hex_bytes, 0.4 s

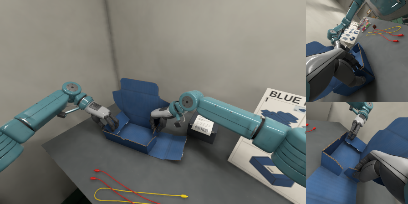R 16 398 408, -12 99 -1, -83 -10 55, 0, tips 13 43 123, 19 54 125, 5 56 125. L -195 392 412, 27 96 0, -93 26 27, 29, tips 15 -21 124, 21 -64 125, 4 -66 125. Base. Head 8 31. Camera 1244, 0 52 85, 100 0 0

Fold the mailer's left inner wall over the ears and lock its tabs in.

800800800800800800FFF8008008008008008008008008007FC81A8446EF81982AC4E7FF8027FE800800800800800800800800800800800
